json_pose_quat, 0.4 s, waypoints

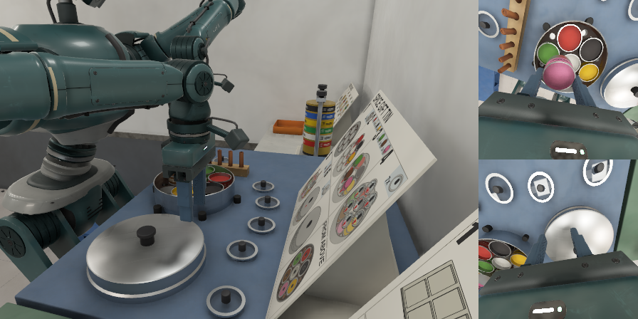R 389 -196 97, -1 -1 -100, 1 -100 1, 47. L 297 34 130, 1 1 -100, 20 -98 -1, 56. Base. Camera 587 -636 365, -24 90 -36, 97 26 0
{"right": {"position": [0.389, -0.196, 0.097], "rotation": [0.003, 1.000, 0.004, -0.006], "gripper": 0.047}, "left": {"position": [0.297, 0.034, 0.130], "rotation": [0.005, -0.995, -0.100, -0.005], "gripper": 0.056}, "base": [0.000, 0.000, 0.000]}

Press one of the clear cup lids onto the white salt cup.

{"right": {"position": [0.439, -0.085, 0.079], "rotation": [0.001, 1.000, 0.004, -0.004], "gripper": 0.026}, "left": {"position": [0.250, -0.027, 0.101], "rotation": [0.003, -0.969, -0.246, -0.002], "gripper": 0.047}}
